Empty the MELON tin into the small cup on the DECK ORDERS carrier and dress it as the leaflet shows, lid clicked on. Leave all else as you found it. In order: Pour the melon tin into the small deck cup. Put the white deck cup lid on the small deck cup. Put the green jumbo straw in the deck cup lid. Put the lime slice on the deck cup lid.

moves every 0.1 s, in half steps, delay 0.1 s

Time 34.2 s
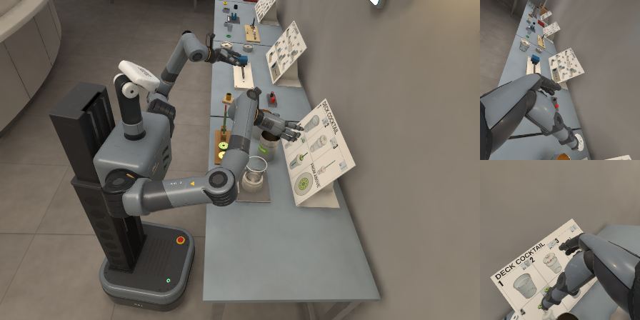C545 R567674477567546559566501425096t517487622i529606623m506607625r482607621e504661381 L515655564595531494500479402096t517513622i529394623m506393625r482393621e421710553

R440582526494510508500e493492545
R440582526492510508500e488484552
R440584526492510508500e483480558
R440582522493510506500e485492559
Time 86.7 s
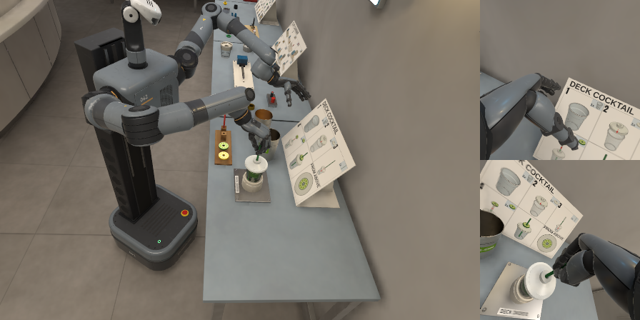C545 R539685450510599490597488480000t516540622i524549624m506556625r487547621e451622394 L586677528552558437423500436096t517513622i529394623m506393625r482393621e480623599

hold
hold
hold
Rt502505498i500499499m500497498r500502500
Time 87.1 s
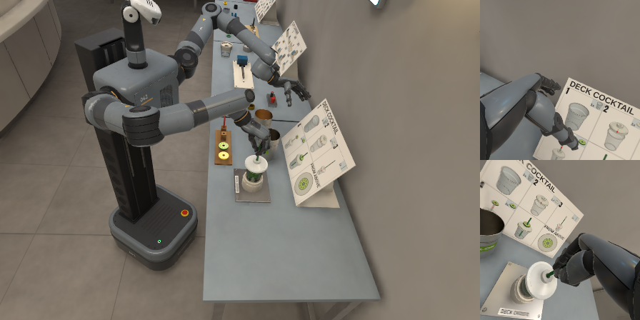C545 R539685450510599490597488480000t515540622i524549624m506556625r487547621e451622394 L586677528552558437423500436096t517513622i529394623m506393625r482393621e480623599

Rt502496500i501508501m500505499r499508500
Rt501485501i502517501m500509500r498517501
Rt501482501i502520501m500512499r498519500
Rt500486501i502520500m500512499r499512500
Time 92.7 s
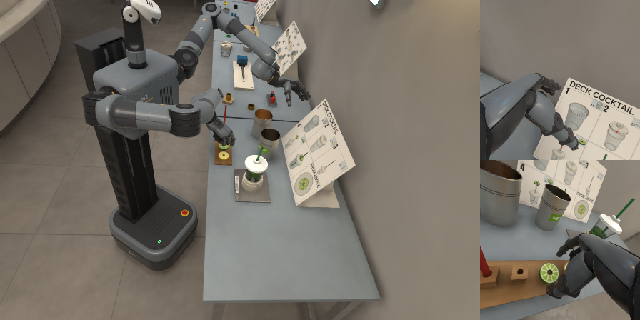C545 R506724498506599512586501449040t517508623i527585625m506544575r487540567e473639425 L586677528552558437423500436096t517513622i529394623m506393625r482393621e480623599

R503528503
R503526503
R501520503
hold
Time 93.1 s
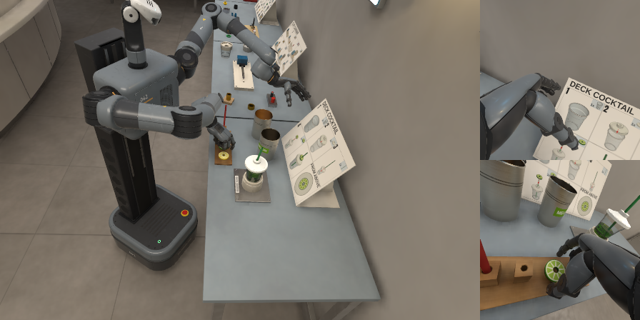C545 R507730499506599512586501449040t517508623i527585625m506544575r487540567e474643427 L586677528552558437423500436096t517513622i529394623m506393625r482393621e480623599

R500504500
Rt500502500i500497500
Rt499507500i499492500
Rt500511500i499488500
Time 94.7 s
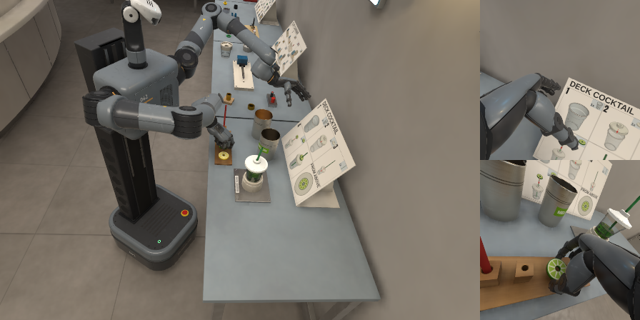C545 R507730499506599512586501449026t516516623i526573625m506544568r487541560e474643427 L586677528552558437423500436096t517513622i529394623m506393625r482393621e480623599

R504432482
R509420465
R513416451
R516416444
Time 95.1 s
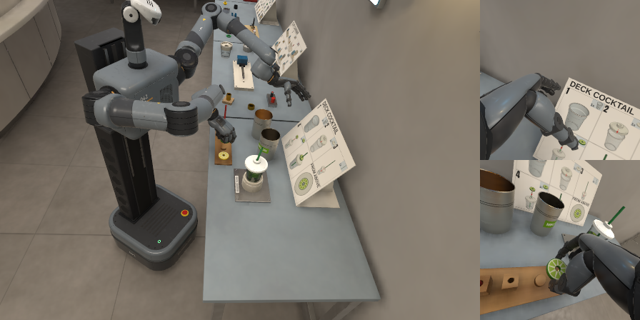C545 R509714493507599513586501449026t516516623i526573625m506544567r487541560e471635421 L586677528552558437423500436096t517513622i529394623m506393625r482393621e480623599

R518420438
R521424437
R525424434500504500500
R527428433500508500500
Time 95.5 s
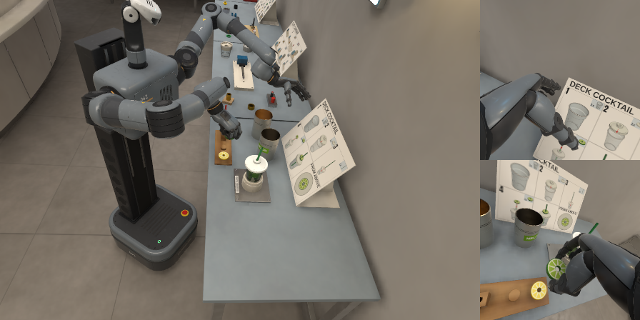C545 R513697480507599513586501448026t516516623i526573625m506544567r487541560e463625407 L586677528552558437423500437096t517513622i529394623m506393625r482393621e480623599

R531430430499512502500
R534434428497514501500
R536438428498514499500
R541444426500514500500
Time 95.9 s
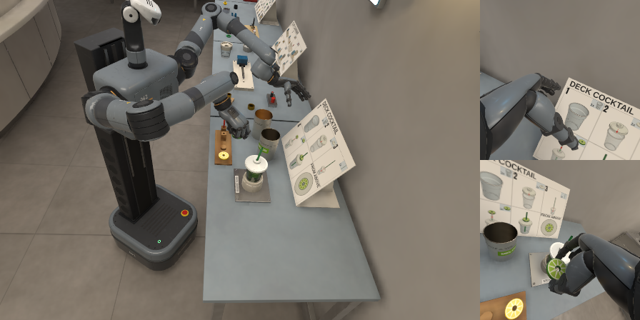C545 R520682464507599512581501441026t516516623i526573625m506544567r487541560e454620398 L586677528552558437423500436096t517513622i529394623m506393625r482393621e480623599

R548450425500514500500
R557462425500514500500
R564478430500514500500
R561504446500512500500
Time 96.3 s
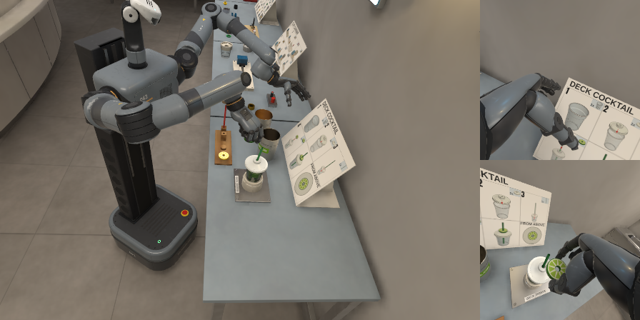C545 R531672448508599511574501433026t516516623i526573625m506544567r487541560e449619394 L585677528552558437423500436096t517513622i529394623m506393625r482393621e480623599

R549524467498510499500
R531526485499506497500
R513520495
hold
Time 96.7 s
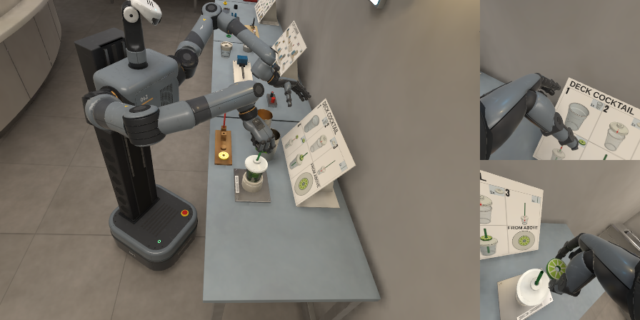C545 R540677442509599510570501429026t516516623i526573625m506544567r487541560e452622395 L586677528552558437423500436096t517513622i529394623m506393625r482393621e480623599

hold
R500500500
R502500501500502500500
hold
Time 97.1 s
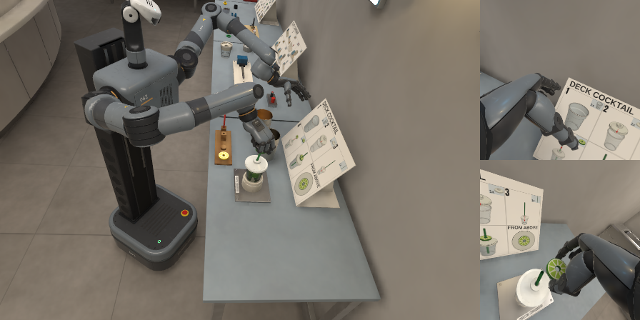C545 R540677441510599510570501428026t516516623i526573625m506544567r487541560e452622395 L586677528552558437423500436096t517513622i529394623m506393625r482393621e480623599

hold
hold
R500500511501500498500
R503502523500500496500
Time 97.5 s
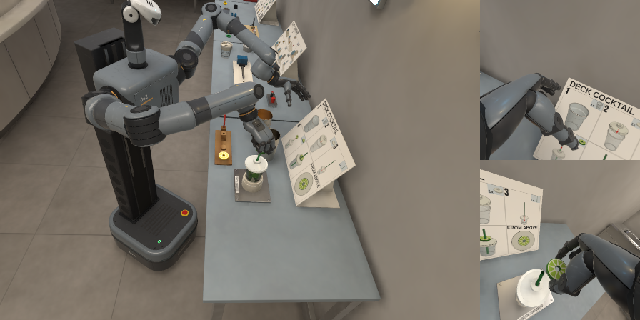C545 R540677442510599510569501428026t516516623i526573625m506544567r487541560e452622395 L586677528552558437423500436096t517513622i529394623m506393625r482393621e480623599

R506502531500498496500
R506504531500500496500
R505508519
R501512507
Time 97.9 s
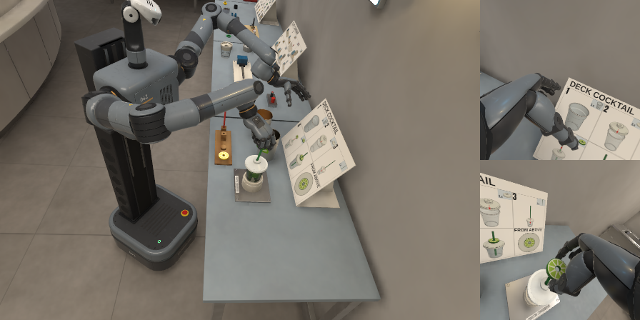C545 R542678448513599510569498428026t516516623i526573625m506544567r487541560e455622398 L586677528552558437423500436096t517513622i529394623m506393625r482393621e480623599

hold
hold
hold
hold
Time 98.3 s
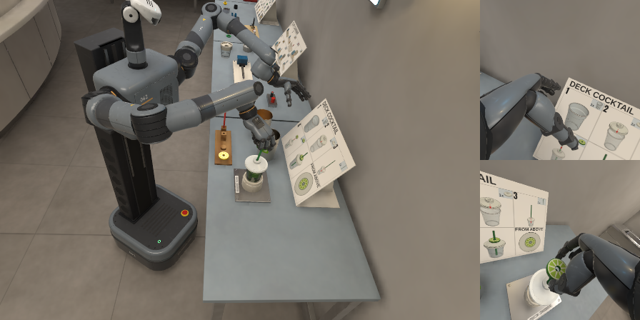C545 R542680448513599510569498428026t516516623i526573625m506544567r487541560e456623398 L586677528552558437423500436096t517513622i529394623m506393625r482393621e480623599

hold
R499506497
R500512496499500497500
R501514498
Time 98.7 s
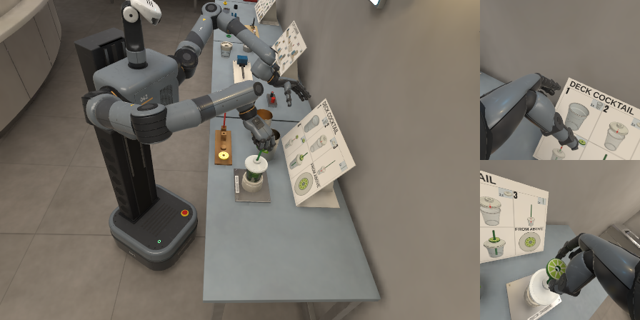C545 R542680448513599510569498428026t516516623i526573625m506544567r487541560e455623398 L586677528552558437423500436096t517513622i529394623m506393625r482393621e480623599

R500514500
R498520499
R496528500
R494540499
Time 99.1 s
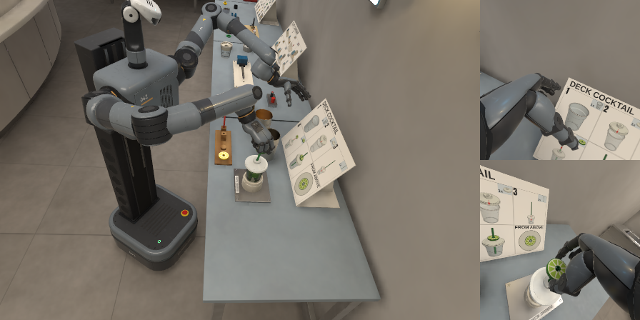C545 R542684448514599510569497428026t516516623i526573625m506544567r487541560e456624398 L586677528552558437423500436096t517513622i529394623m506393625r482393621e480623599

R492548499
R493544497
R495532498
R496524498
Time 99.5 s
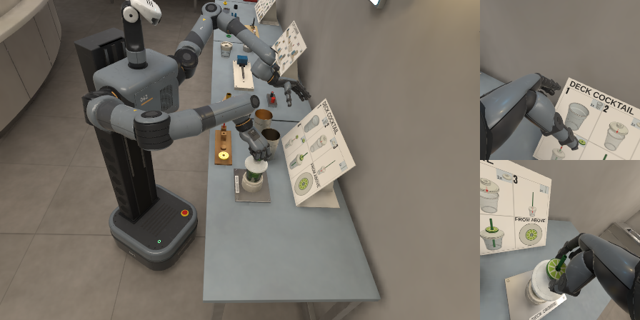C545 R540694448514599510569497428026t516516623i526573625m506544567r487541560e457628397 L586677528552558437423500436096t517513622i529394623m506393625r482393621e480623599

R496516500
R497508501
hold
hold
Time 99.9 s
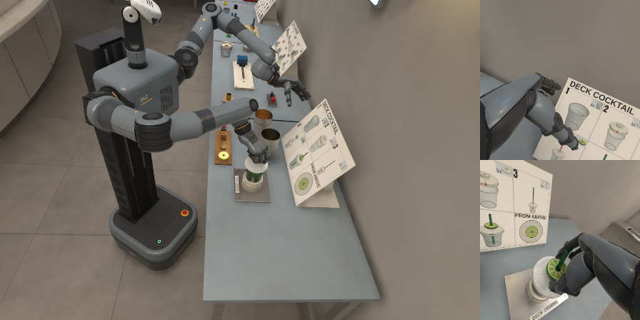C545 R540697448514599510569497428026t516516623i526573625m506544567r487541560e457629397 L586677528552558437423500436096t517513622i529394623m506393625r482393621e480623599

hold
Rt501503500i500497500
Rt500501500i500499500
Rt500499500i500501500
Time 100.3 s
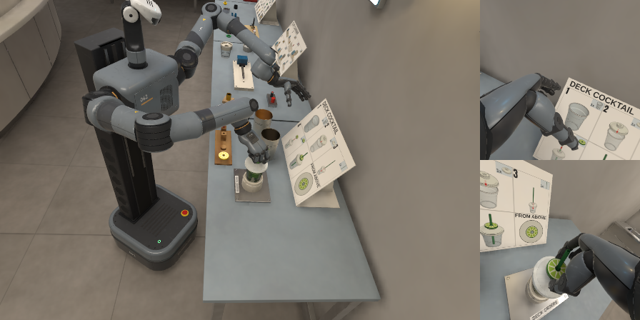C545 R540697448514599510569497428027t516516623i526574625m506544567r487541560e457629397 L586677528552558437423500436096t517513622i529394623m506393625r482393621e480623599

Rt500498500i500502500
Rt500498500i500502500
Rt500497500i500503500
Rt500494500i501508500m500500503r500499503
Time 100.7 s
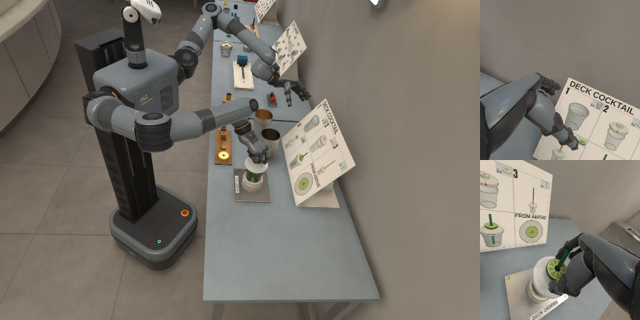C545 R540697448514599510569497428030t516513623i526576625m506544567r487541560e457629397 L586677528552558437423500436096t517513622i529394623m506393625r482393621e480623599

Rm500500505r500499505
Rt501497500m500500506r500499505
Rm500500505r500500504
R496498494
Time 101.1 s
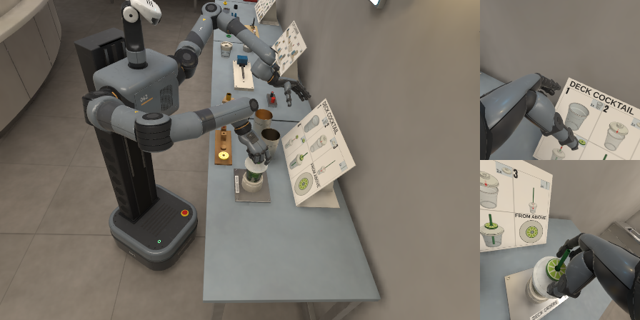C545 R540697448514599510569497428039t517508623i527583625m506544572r487540565e457629397 L586677528552558437423500436096t517513622i529394623m506393625r482393621e480623599

R490492487
R479484473
R468474460
R459468449503500499500t500495500i501506500
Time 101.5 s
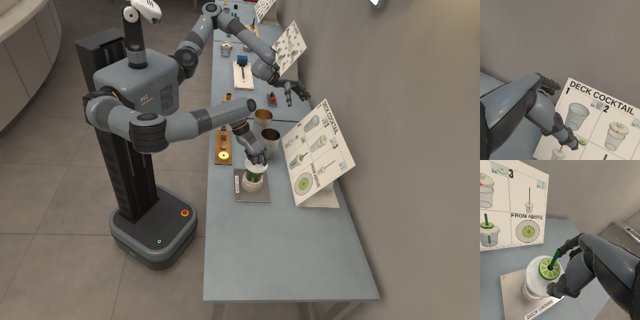C545 R537694444514599510569497428039t517508623i527583625m506544574r487540566e454628394 L586677528552558437423500436096t517513622i529394623m506393625r482393621e480623599

R457466444504502495500t500489500i501511500
R460472443509506489500t500485500i502515500
R469480442515510480500t500484498i501513499
R479492443518512475500i501510498
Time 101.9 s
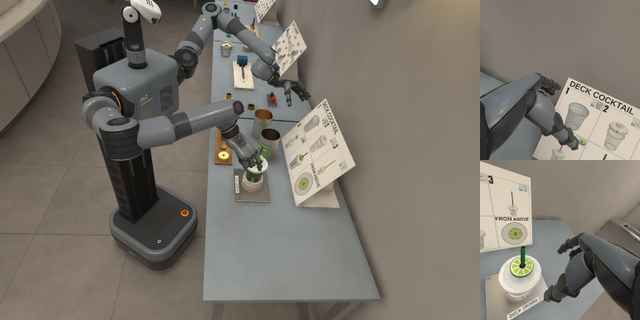C545 R528688432521597515567496426060t517495624i528598625m506544574r487540566e440625384 L586677528552558437423500437096t517513622i529394623m506393625r482393621e480623599

R487502440518514475500
R494508438519514476500
R501512439519512476500t500499500i500501500
R502514440518512473500
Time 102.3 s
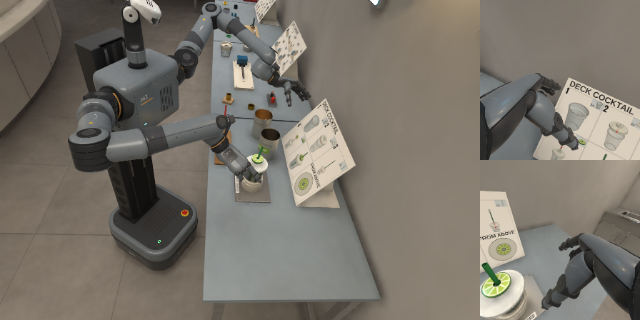C545 R527688419541588524558495419070t517487622i529605623m506544574r487540566e425628375 L586677528552558437423500437096t517513622i529394623m506393625r482393621e480623599

R504514441518514473500
R502514440520514474500
R501514439518512473500
R499512438518512475500
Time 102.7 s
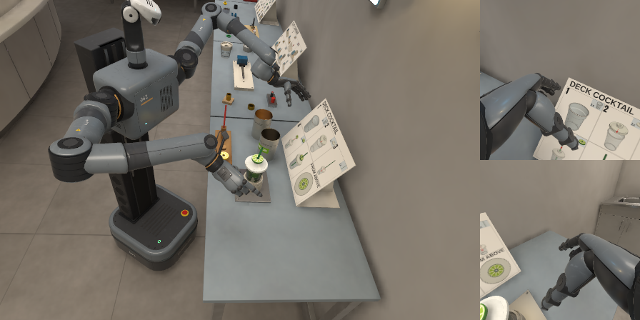C545 R528691406560574531549497413071t517487622i529605624m506544574r487540566e414634371 L586677528552558437423500436096t517513622i529394623m506393625r482393621e480623599

R497510442518514475500
R497506453516512479500
R497504468511506485500
R498502484505504493500
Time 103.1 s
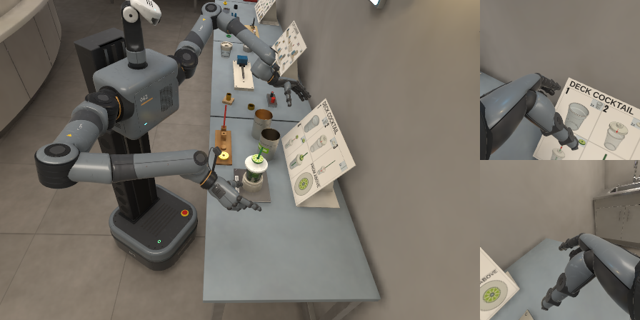C545 R528692395573559534542500409071t517487622i529605624m506544574r487540566e405638370 L586677528552558437423500436096t517513622i529394623m506393625r482393621e480623599

R500500496501502498500
hold
R500500500
hold
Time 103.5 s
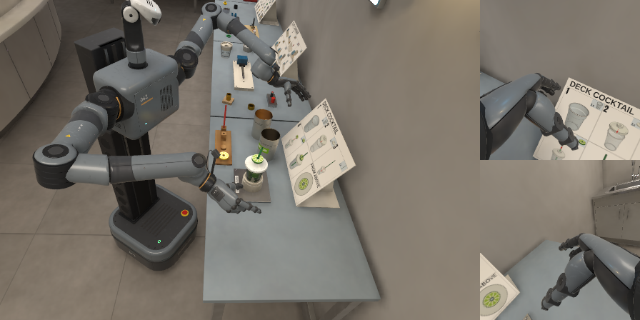C545 R528692393575558533541500409071t517487622i529605624m506544574r487540566e404639369 L586677528552558437423500436096t517513622i529394623m506393625r482393621e480623599

hold
hold
hold
hold
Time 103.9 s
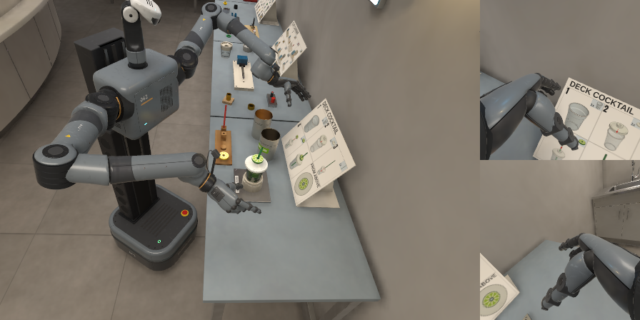C545 R528692393575558533541500409071t517487622i529605624m506544574r487540566e404639369 L586677528552558437423500436096t517513622i529394623m506393625r482393621e480623599

hold
hold
hold
hold
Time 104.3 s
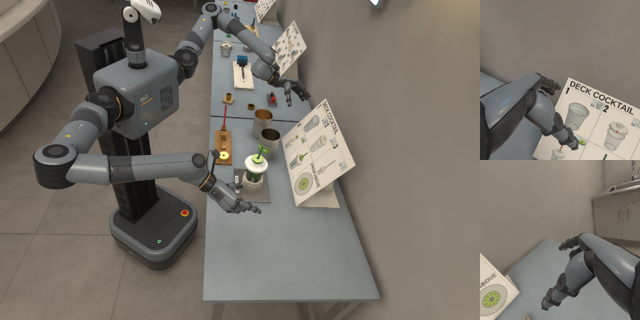C545 R528692393575558533541500409071t517487622i529605624m506544574r487540566e404639369 L586677528552558437423500436096t517513622i529394623m506393625r482393621e480623599

hold
hold
hold
hold
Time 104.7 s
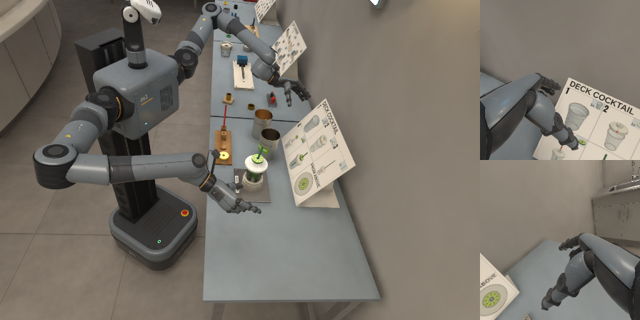C545 R528692393575558533541500409071t517487622i529605624m506544574r487540566e404639369 L586677528552558437423500436096t517513622i529394623m506393625r482393621e480623599

hold
hold
hold
hold
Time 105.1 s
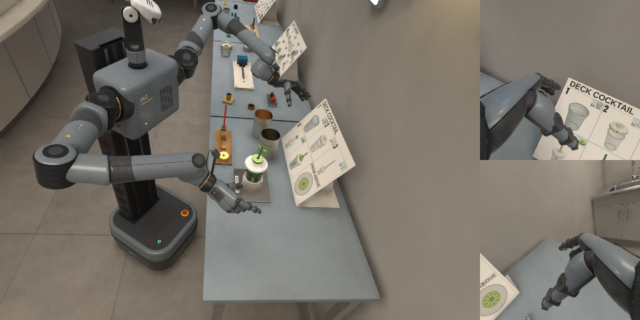C545 R528692393575558533541500409071t517487622i529605624m506544574r487540566e404639369 L586677528552558437423500436096t517513622i529394623m506393625r482393621e480623599

hold
hold
hold
hold
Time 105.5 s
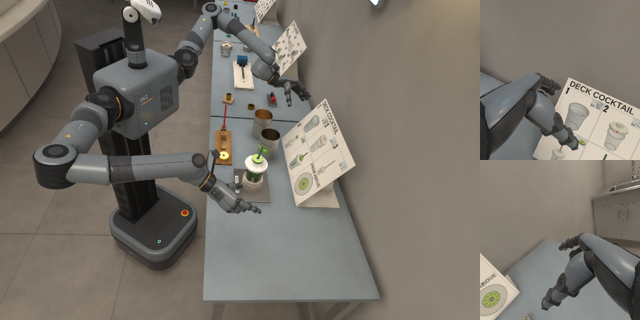C545 R528692393575558533541500409071t517487622i529605624m506544574r487540566e404639369 L586677528552558437423500436096t517513622i529394623m506393625r482393621e480623599

hold
hold
hold
hold
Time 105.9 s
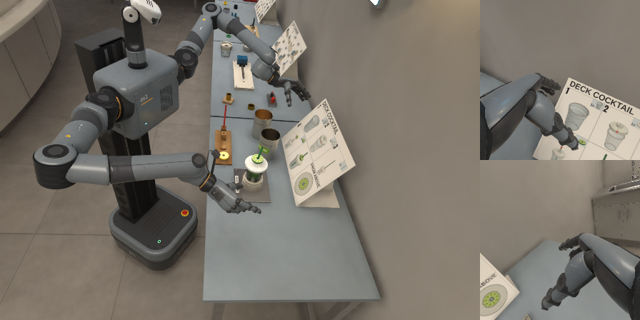C545 R528692393575558533541500409071t517487622i529605624m506544574r487540566e404639369 L586677528552558437423500436096t517513622i529394623m506393625r482393621e480623599

hold
hold
hold
hold
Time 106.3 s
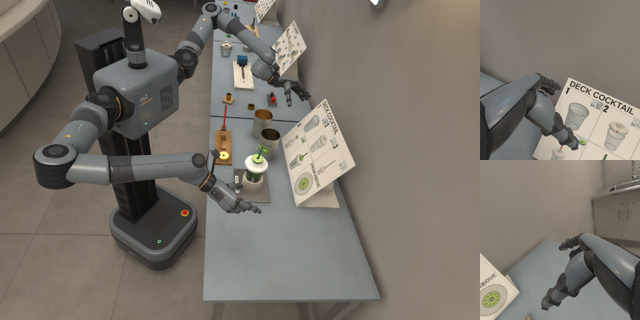C545 R528692393575558533541500409071t517487622i529605624m506544574r487540566e404639369 L586677528552558437423500436096t517513622i529394623m506393625r482393621e480623599

hold
hold
hold
hold
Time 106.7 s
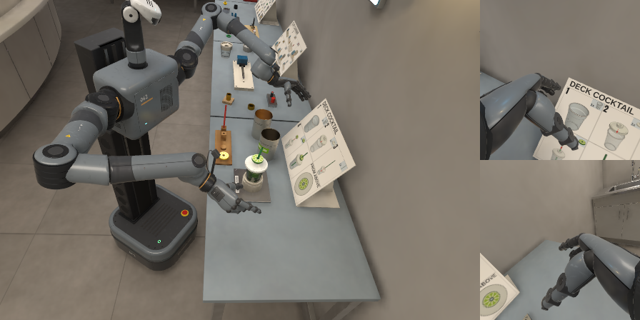C545 R528692393575558533541500409071t517487622i529605624m506544574r487540566e404639369 L586677528552558437423500436096t517513622i529394623m506393625r482393621e480623599

hold
hold
hold
hold
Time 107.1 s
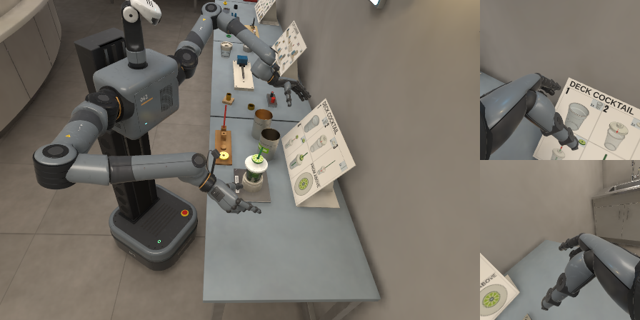C545 R528692393575558533541500409071t517487622i529605624m506544574r487540566e404639369 L586677528552558437423500436096t517513622i529394623m506393625r482393621e480623599

hold
hold
hold
hold
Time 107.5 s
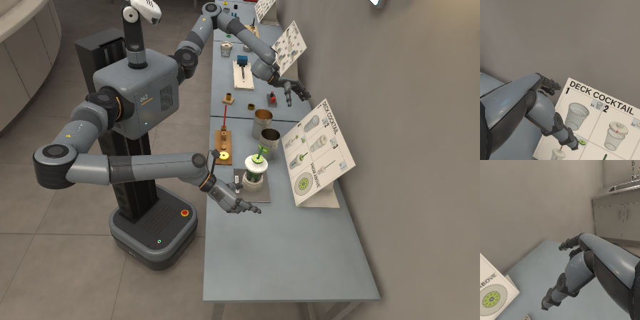C545 R528692393575558533541500409071t517487622i529605624m506544574r487540566e404639369 L586677528552558437423500436096t517513622i529394623m506393625r482393621e480623599

hold
hold
hold
hold
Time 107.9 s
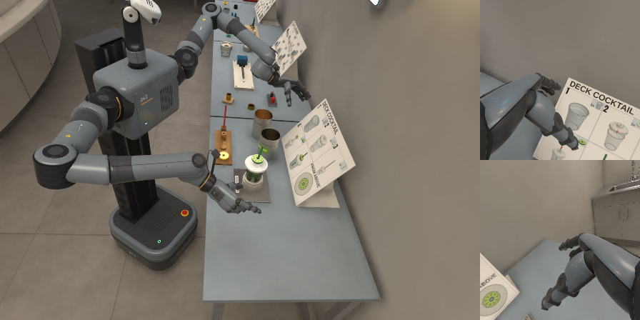C545 R528692393575558533541500409071t517487622i529605624m506544574r487540566e404639369 L586677528552558437423500436096t517513622i529394623m506393625r482393621e480623599

hold
hold
hold
hold
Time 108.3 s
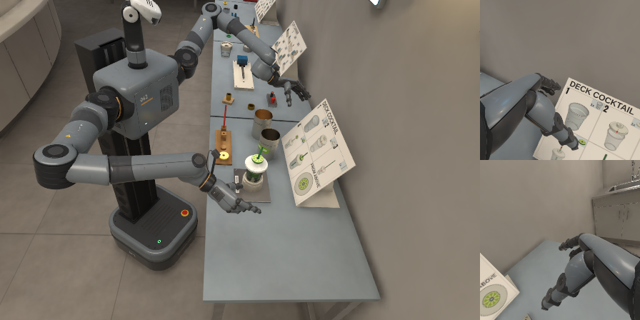C545 R528692393575558533541500409071t517487622i529605624m506544574r487540566e404639369 L586677528552558437423500436096t517513622i529394623m506393625r482393621e480623599

hold
hold
hold
hold
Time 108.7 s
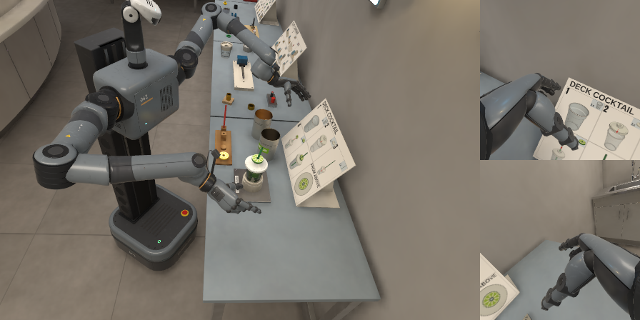C545 R528692393575558533541500409071t517487622i529605624m506544574r487540566e404639369 L586677528552558437423500436096t517513622i529394623m506393625r482393621e480623599

hold
hold
hold
hold
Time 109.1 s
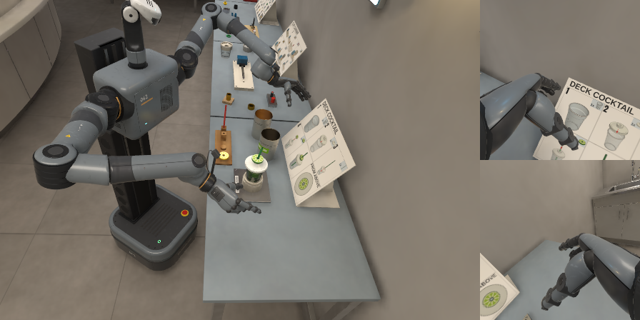C545 R528692393575558533541500409071t517487622i529605624m506544574r487540566e404639369 L586677528552558437423500436096t517513622i529394623m506393625r482393621e480623599

hold
hold
hold
hold
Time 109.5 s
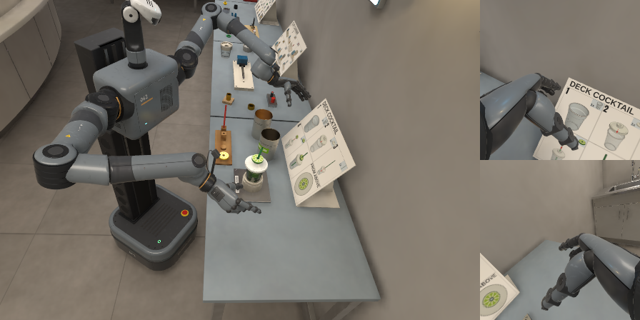C545 R528692393575558533541500409071t517487622i529605624m506544574r487540566e404639369 L586677528552558437423500436096t517513622i529394623m506393625r482393621e480623599

hold
hold
hold
hold
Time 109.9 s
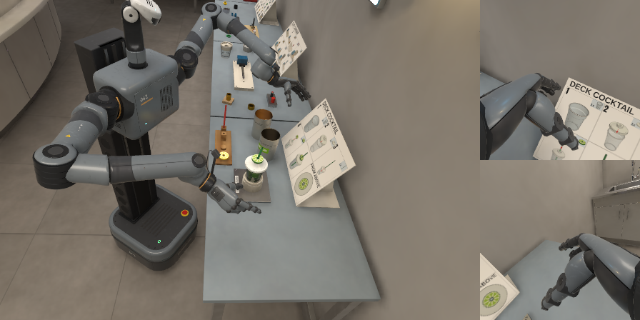C545 R528692393575558533541500409071t517487622i529605624m506544574r487540566e404639369 L586677528552558437423500436096t517513622i529394623m506393625r482393621e480623599

hold
hold
hold
hold
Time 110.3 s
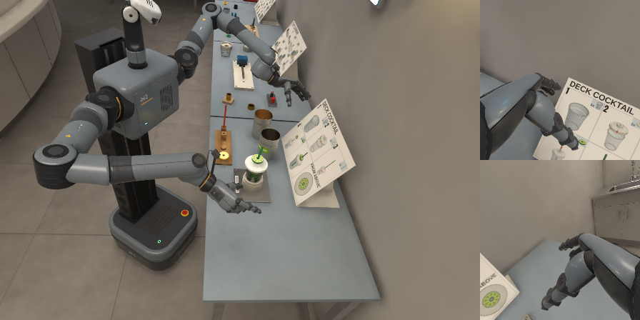C545 R528692393575558533541500409071t517487622i529605624m506544574r487540566e404639369 L586677528552558437423500436096t517513622i529394623m506393625r482393621e480623599

hold
hold
hold
hold
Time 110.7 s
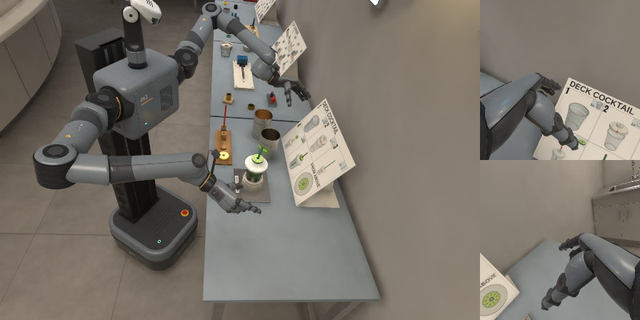C545 R528692393575558533541500409071t517487622i529605624m506544574r487540566e404639369 L586677528552558437423500436096t517513622i529394623m506393625r482393621e480623599

hold
hold
hold
hold
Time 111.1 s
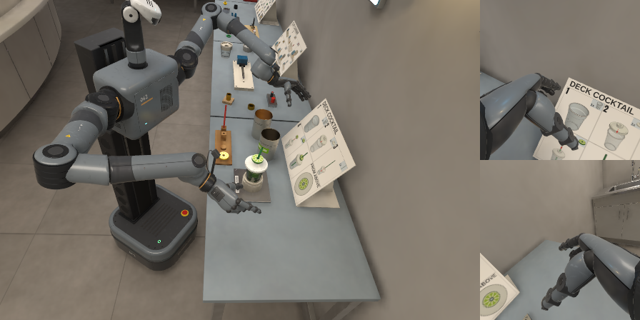C545 R528692393575558533541500409071t517487622i529605624m506544574r487540566e404639369 L586677528552558437423500436096t517513622i529394623m506393625r482393621e480623599

hold
hold
hold
hold
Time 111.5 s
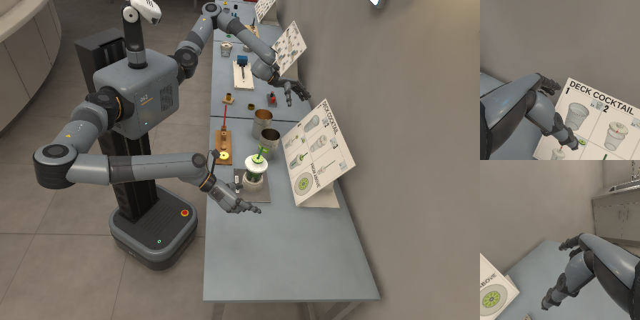C545 R528692393575558533541500409071t517487622i529605624m506544574r487540566e404639369 L586677528552558437423500436096t517513622i529394623m506393625r482393621e480623599

hold
hold
hold
hold
